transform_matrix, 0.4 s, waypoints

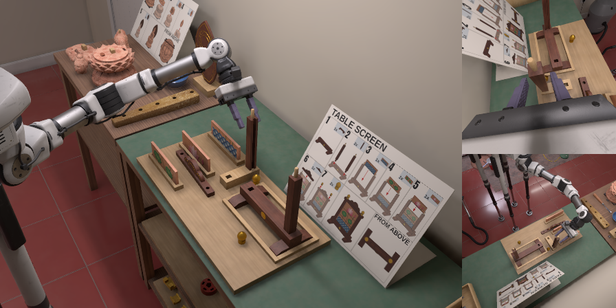R 788 -345 214, -30 -66 -69, -91 41 0, 44. Base. Camera -207 -950 1043, 64 43 -63, 56 -83 0
matrix: -0.283 -0.911 -0.302 0.788 -0.625 0.413 -0.662 -0.345 0.728 0.001 -0.686 0.214; gripper: 0.044
base: 0.000 0.000 0.000

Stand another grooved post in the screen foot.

matrix: -0.282 -0.913 -0.296 0.777 -0.627 0.409 -0.663 -0.370 0.726 -0.001 -0.687 0.189; gripper: 0.045
